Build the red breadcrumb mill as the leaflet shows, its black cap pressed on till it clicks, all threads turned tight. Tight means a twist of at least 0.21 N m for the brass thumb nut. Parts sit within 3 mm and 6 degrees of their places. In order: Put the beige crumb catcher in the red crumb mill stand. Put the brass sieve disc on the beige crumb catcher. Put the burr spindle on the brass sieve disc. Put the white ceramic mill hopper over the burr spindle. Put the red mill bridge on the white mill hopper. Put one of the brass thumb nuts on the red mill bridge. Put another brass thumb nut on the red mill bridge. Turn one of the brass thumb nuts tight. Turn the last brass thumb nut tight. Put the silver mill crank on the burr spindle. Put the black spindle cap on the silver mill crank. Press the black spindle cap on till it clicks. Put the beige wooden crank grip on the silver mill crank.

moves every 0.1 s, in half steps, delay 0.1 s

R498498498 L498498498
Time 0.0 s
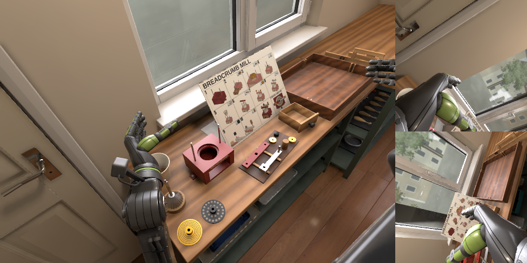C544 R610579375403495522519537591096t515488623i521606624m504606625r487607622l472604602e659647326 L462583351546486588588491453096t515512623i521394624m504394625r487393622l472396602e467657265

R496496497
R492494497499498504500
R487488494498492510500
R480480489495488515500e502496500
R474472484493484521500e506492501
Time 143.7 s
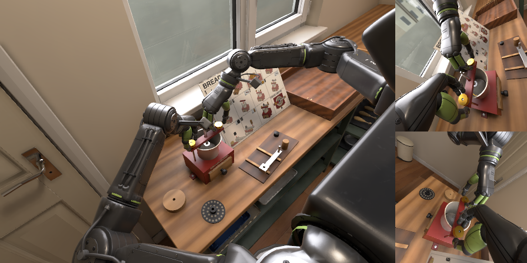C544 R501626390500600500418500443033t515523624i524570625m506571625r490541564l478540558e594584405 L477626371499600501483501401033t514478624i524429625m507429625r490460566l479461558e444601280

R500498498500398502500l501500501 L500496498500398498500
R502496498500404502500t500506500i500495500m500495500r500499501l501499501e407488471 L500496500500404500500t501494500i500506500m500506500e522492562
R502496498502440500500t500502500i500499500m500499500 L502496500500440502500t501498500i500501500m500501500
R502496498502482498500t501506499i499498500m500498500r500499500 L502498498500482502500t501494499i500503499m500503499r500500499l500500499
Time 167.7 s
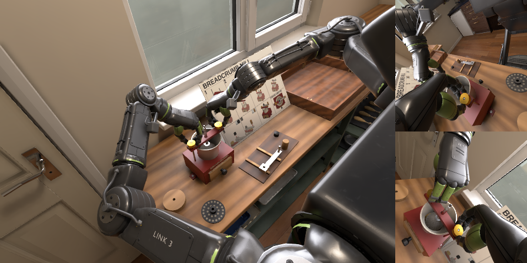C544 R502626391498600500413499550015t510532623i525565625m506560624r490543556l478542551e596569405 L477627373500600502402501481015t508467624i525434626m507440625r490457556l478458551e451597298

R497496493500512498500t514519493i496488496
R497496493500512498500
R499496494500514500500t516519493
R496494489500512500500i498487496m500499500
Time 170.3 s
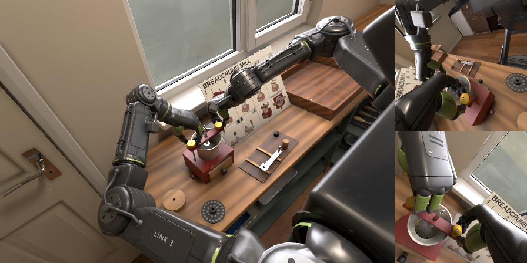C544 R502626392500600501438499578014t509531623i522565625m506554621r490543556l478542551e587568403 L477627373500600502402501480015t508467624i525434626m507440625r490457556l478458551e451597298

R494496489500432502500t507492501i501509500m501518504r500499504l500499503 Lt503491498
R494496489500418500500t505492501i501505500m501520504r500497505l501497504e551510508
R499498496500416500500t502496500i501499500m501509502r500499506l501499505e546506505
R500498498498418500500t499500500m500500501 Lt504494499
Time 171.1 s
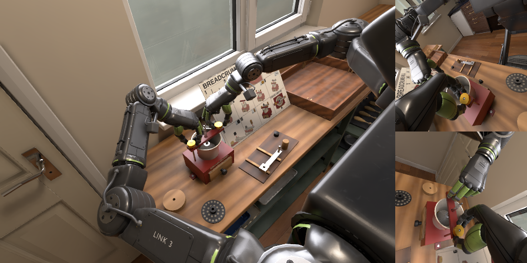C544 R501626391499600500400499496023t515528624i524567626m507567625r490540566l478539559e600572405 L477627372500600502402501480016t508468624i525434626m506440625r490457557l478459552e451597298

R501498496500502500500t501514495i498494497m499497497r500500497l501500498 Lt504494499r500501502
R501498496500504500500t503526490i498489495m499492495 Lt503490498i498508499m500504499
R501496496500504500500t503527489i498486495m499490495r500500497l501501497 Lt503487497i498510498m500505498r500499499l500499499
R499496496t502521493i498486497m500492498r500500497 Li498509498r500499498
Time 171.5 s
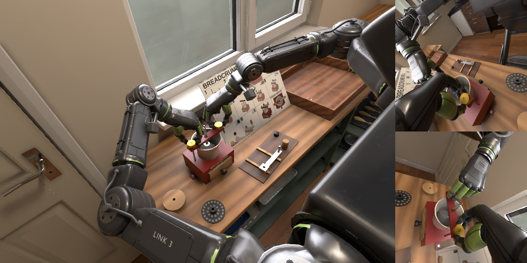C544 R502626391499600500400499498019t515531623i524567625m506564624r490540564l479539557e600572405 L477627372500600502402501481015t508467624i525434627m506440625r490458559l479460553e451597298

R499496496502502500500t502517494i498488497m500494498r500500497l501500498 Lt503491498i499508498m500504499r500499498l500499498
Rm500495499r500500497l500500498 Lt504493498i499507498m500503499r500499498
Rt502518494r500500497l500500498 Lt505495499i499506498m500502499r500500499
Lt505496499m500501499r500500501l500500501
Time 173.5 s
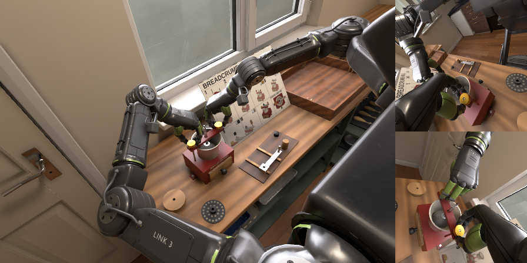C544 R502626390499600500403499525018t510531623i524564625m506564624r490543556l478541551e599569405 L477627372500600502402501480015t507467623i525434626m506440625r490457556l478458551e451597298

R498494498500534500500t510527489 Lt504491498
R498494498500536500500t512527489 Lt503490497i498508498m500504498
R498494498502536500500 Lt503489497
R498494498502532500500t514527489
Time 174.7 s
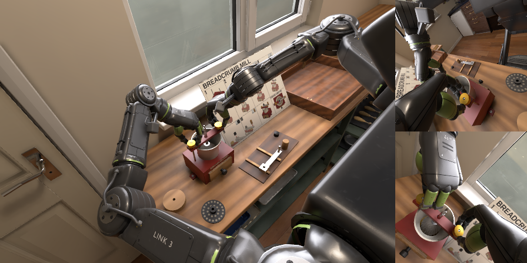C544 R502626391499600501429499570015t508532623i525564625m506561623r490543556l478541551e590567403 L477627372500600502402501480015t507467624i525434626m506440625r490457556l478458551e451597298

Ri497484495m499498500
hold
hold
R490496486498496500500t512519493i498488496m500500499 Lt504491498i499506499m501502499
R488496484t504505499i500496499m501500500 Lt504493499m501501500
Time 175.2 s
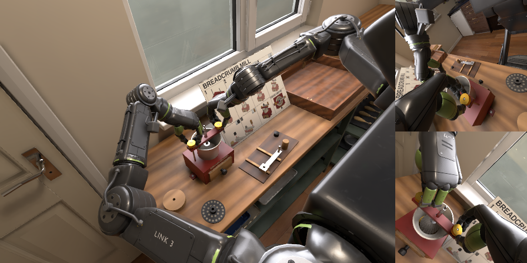C544 R503626392499600501427499568014t512533623i523565625m505558623r490543556l478541551e591567404 L477627373500600502402500480015t508468624i525435626m506441625r490457556l478458551e451597298

R488498484500496500500t500499500i500501500m500501500 Lt505494499i499505499r500500501l500500501
R490498484500496500500t501497500i500504500m500503500 Lt505495499m500501500r500500502l500501502
Rt503495500i500506500m500506500 Lt505496499m500500499r500501503l501501502
R496498489498490500500t507491500i501509500m501512501r500499502l500499501 Li499505499r500501503l501501503
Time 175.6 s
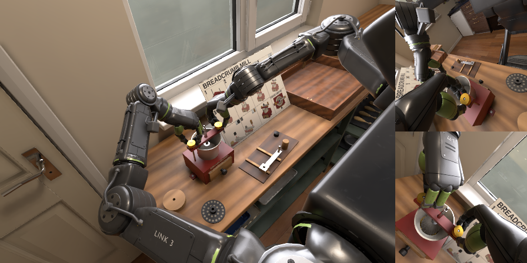C544 R501626391499600501425499566020t508529623i523567625m505560623r490543556l478541551e590567404 L477627373500600502402500481016t509468624i525434627m507441625r490457557l478458552e451597298

R497498491498458500500t508491500i501504500m501513501r500498506l501498505 Lt505497500r500501503
R503500496500424498500t504494501m501510502r500498504l501499504e547508508 Lt504493499m500502500
R504500499500416500500t501499501m500503501r500499506l501499503e544500505 Lt503490498i498508498m500504499r500500499l500500499
R502498498500422502500m500499501r500499505l500499505 Lr500499497l500499498
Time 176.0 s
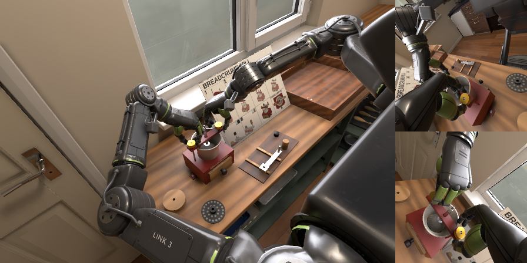C544 R501626390500600500409500541040t516519624i524573625m506575624r490541560l478540555e595568404 L477627373500600502402501481017t509468624i525434627m506440625r490459561l478460555e451597298

R500498498500426500500 Lt503492498i499507498m500502499
R501498496500428500500l500500503 Lt504494498i499506498
R499498496500426500500r500500501e487554504 Lt504494499m500501500
R501498496500442502500e481560503 Ll501501500
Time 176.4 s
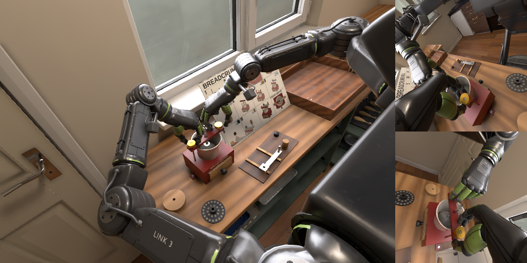C544 R501626390499600500401499485038t515520624i524573625m506574625r490540565l478539559e599571405 L477627373500600502402501480016t509468624i525434626m506440625r490458558l478459553e451597298

R501500496500472502500 Lt502490497i498507498m500503499
R501498496 Lt502488496i498508498r500500499l500500499
Lt502489497
Lt502489497r500499498l500499499
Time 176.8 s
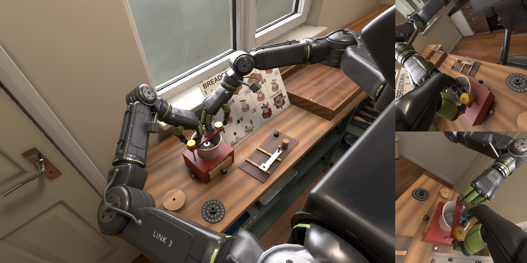C544 R501626390498600500408498460038t515520624i524573625m506574625r490540566l478539559e598579406 L477627373500600502402501481015t508468623i525434626m506441625r490458558l478459552e451597298

Lt503487497i499509498m500504498
hold
R502498498 Lt502487497
Lt502489497
R500498498 Lt503491498i498508498m500503499l500500499
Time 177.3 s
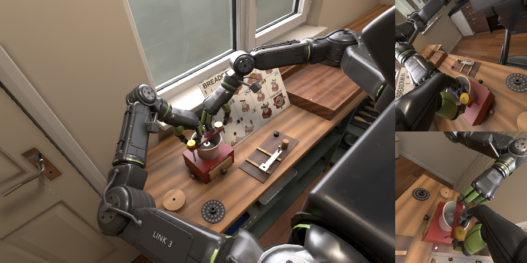C544 R501626390498600500408499461038t515520624i524573625m506574625r490540566l478539559e598578406 L477627372500600502402501480015t508467624i525434626m506440625r490457556l478458551e451597298

Lt504492498i498507498
Lt504493498m500502499
Rt500506500i500495500m500494500 Lt504494499i499506499r500500501l501500501
R503498496500502498500t500512500i500489500m500488500
R505498497500504498500t500512500i500489500m500488500 Lt503490497i499507498m500503499
R505496497500504500500t500503499i499500500m500499499
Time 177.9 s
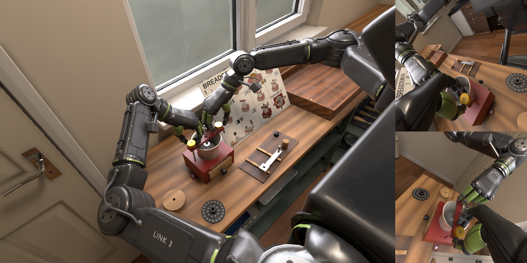C544 R501626390499600500408499461028t515525625i524568625m506568626r490540566l478539559e598578406 L477627373500600502402501480016t509468624i525434627m506440625r490457557l478458551e451597298

R503498496500504500500t501509497i499500499m500498498r500500498l501500498 Lt503492498m500502499r500500499
R501498496500506500500t502518493i498495497m499493495r500500497 Lt503491498m500503499
R499496496500506500500t502521492i499491497m499490495l501501497 Lt502488497i498508498m500504499
R498496498500506500500r500500497 Lt502487496l500500499
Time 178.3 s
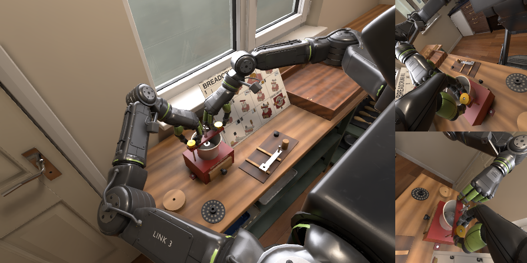C544 R502627390499600500407499465021t516529624i523565625m506566625r490540564l479539558e599578406 L477627373500600502402501480015t508468624i525434626m506440625r490457556l478458552e451597298

R498494498500506500500t502521493i499490498m500488496r500500497l501500498 Li498508498
R498494498502506502500l500500498 Lt502488497
R498494498502508502500t502522493m500487496r500500497l500500498
R500496498500516500500t502521494i499492498m500489496l500500498 Lt503490497
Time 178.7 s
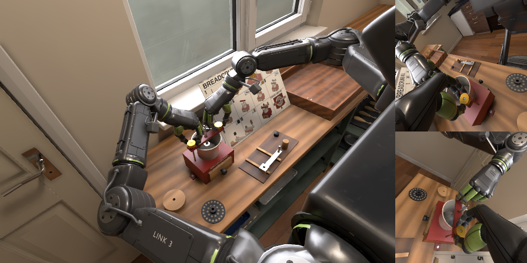C544 R502627390499600500405499468019t515530623i523563625m506565625r490540561l479540555e599578406 L477627372500600502402501480015t508467623i525434626m506441625r490457556l478458551e451597298

R498496498500524500500t502523492i499491497m499488495r500501497l500501498 Lt503490498
R498496498502526500500t503523492l500501498 Lt503491498i499507499m500503499
R498496498502526500500m499487495
R498496500500528500500t506523492r500501499l500501499 Lt504491498
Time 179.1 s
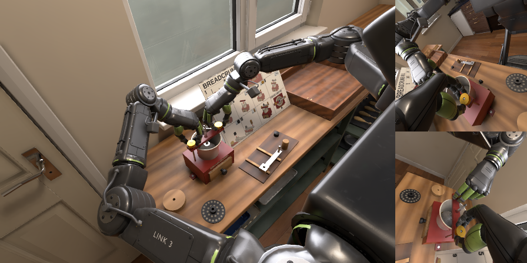C544 R502626390499600500401499483019t513530624i524562625m506565625r490541558l479541552e600576406 L477627372500600502402501480015t508468624i525434626m506441625r490457556l478458551e451597298

R498496500500528500500e498482498 Lt504493498i498506498m500502499
R500496500500528500500 Lt505494499i498505498r500500501l501500501
R500496502502526500500t509524492i498494498m499486494r499501499 Lt505495499m500501499r500501502l501501502
R500496502502520500500 L499498496t504492499i499506499
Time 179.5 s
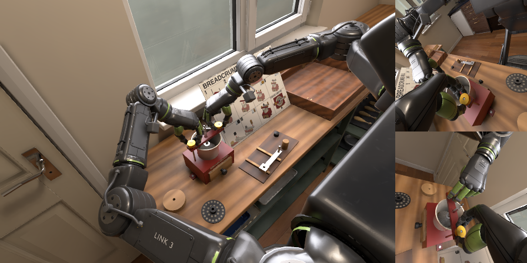C544 R501626389499600499400499503019t512530624i524561624m507566626r490542557l478542552e600573405 L477627372500600502402501480016t508468624i525434626m506441625r490457556l478458551e451598299

R500496502500514500500 Lt503489497i499508498m500504499l500500501
R500496502500512498500t510524492r500501499l500500499 Lt503487497i498509498r500499499l500499499
R500496502502510498500 Lt503489497i498509498
R500496502502510500500 Lt503491497i498508498r500499498
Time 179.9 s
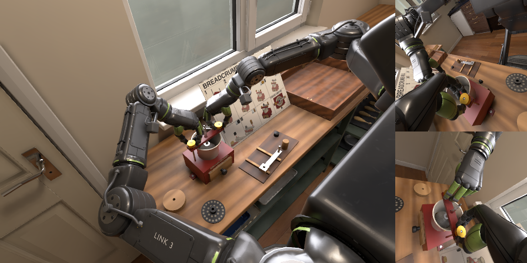C544 R501626389499600499401499514019t511530624i524561624m508566626r490543556l478542551e600572405 L477627372500600502402501480015t508467624i525434626m506440625r490458558l478459552e451598299

R500496502500512500500t511524492 Lt503492498i499507498m501503499
R500496502500512500500 Lt504493499
R500496502502510500500t512524491m498485493 Lm500502499
R501496504502512500500 Lt504492498
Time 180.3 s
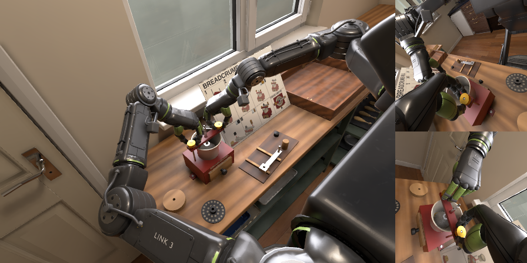C544 R501626389499600499402499520019t511529624i524560624m508566626r490543556l478542551e599572405 L477627373500600502402501480015t508468624i525434626m506440625r490457556l478458551e451598299

R501496504502512500500 Lt503493498i499506499
R499496504500512498500t513524491m497484493 Lt504493498r500501501l500500501
R499496504500512498500
R501496504502512500500 Lt503492498
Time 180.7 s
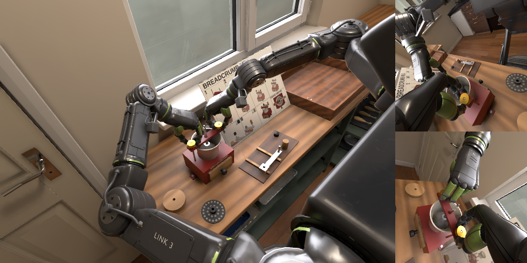C544 R501626389499600499404499526019t513529624i524560624m507566625r490543556l478542551e598572405 L477627372500600502402501480016t508468624i525434626m506440625r490457556l478458551e451598299

R500496500502510500500i498493497m500486494
R500496500500512500500 Lt503491498r499499499l501500499
R500496500500512500500
R500498498502496500500 L500498498m500503499l500500499
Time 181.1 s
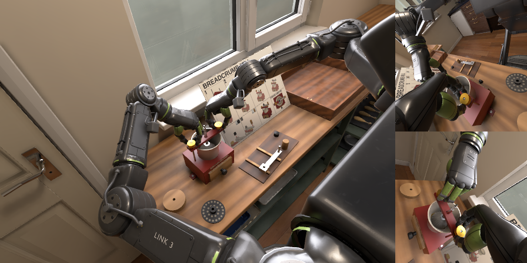C544 R501626390499600500406499533019t514529624i524562624m505565625r490543556l478542551e598572405 L477627372500600502402501480016t508468624i526434626m506440625r490458557l478458552e451598299

R500498498 Li498507498
Rt498517494i498493498m500486494 L501498496
hold
Rt495516495
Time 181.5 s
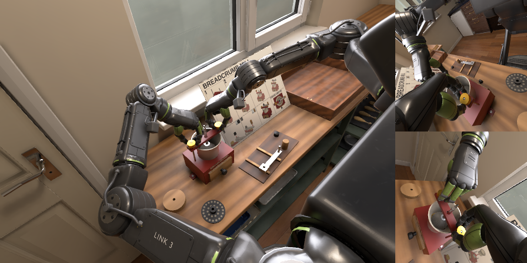C544 R501626389498600500405498531013t524534623i523560624m505565625r490543556l478542551e598572405 L477627372500600502402501480015t508468624i525434626m506440625r489457556l478458551e451598299

Rt497510497i499496499m501491497 Lt502495499i499504499m500502499
R502496500t500502500i500499500m500498500 L501496496t500499500i500501500m500501500
Rt501499500i500502500m500502500 Lt500502500i500498500m500498500
Rt501497500i500504500m500504500 Lt500504500i500496500m500496500
Rt499492500i500509500m500508500r500499501l500499501 Lt502508500i500493499m500490500r500501501l500501501
Rt494489501i500510501m501508500r500499502 Lt504511500i499492499m500486500r500500503l500500503
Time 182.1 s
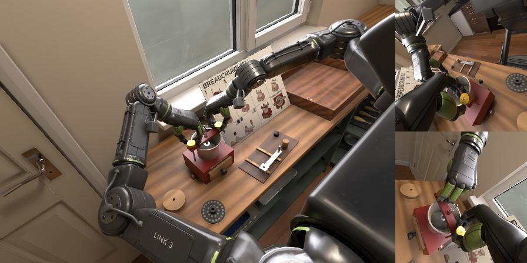C544 R501626389498600500405498531019t525531623i524563624m505567625r490543556l478542551e598572405 L477627372500600502402500480020t508470624i525432626m506438625r489457556l478458551e451598299

R503492496t492491501i500508501m501504500r500498506l500499504 L502492498t505508500i499496499r500502506l500501504
R502480498r500499504l501499504 L502484498t504504501i499500500m500495500r500501503l502503504
R504462499498502502500t496498500i500501500m501499500r500497505l501499506 L500470498t503501501m501500500r501503504l501502504
R508440503493508505500r500498504 L500456498r501502503l501501504
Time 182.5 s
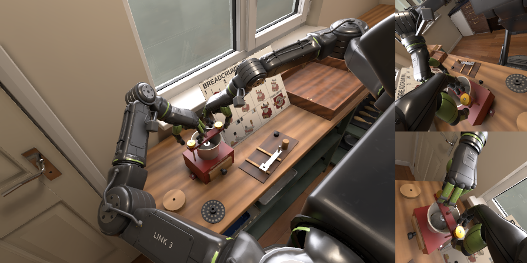C544 R501624389499600500405499531037t517521624i524573625m505574625r490541560l478540554e598571405 L477625372500600502402500480039t513480624i524425625m506425625r490459561l478460555e451597299

R517436509486514512500l501499504 L502450498m500501500r500501503
R530458515474524520500t499500500l500500502 L502458498
R540480519468530525500t499502500i500499500m500499500r500501502e579518499 L502472498r500499501
R541488521467532527500t500507499i500497499m500497499r500501500l500500499 Lr500499501
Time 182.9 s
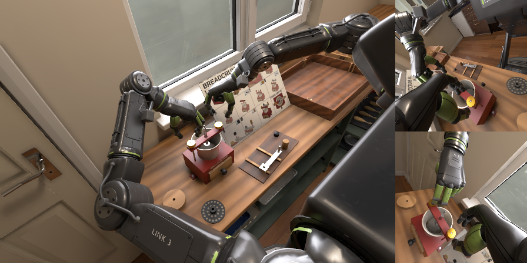C544 R504613391489599490410494542038t516520624i524573625m506573625r490539564l479539559e607570405 L477616372500600502402501480039t514480625i524427626m506426625r490461564l479461559e451593300

R541488521467534527500t500501500i500499500m500499500r500501501l501500500 L502496498r500499501
R540490519465534527500 Lr500500501
R540490519465532529500
R540490519467532529500t500498500m500501500r500500501
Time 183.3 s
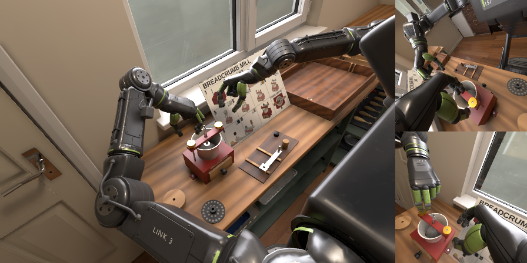C544 R512611396464589471425491565033t515523624i524572625m506572625r490540565l479539559e624575403 L477615372500600502402500480038t514480625i524427626m506426625r490460566l479461559e451592301

R538490516467534527500
R536492514470532523500
R530492513472526522500
R521494507481518517500
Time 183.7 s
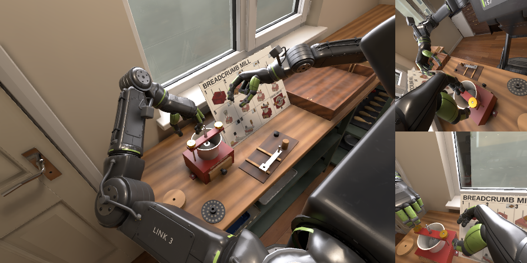C544 R520608400439570464445495583036t515521624i524572625m506572625r490540566l479539559e640581397 L477615372500600502402500480038t514480625i524427626m506426625r490460566l479461559e451592301

R512496504489512508500
R504498499495504503500
hold
R499498496500500500500
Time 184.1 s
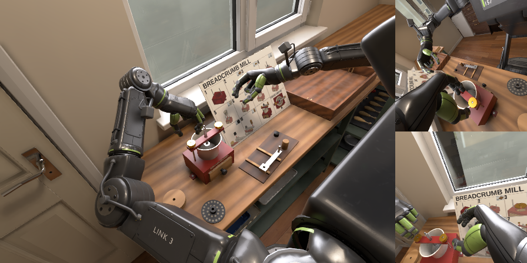C544 R523607401430561463453500588036t515521624i524572625m506573625r490540566l479539559e645582394 L477615372500600502402500480038t514480625i524427626m506426625r490460566l479461559e451592301

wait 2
R500498498
hold
B495503500
B485509500
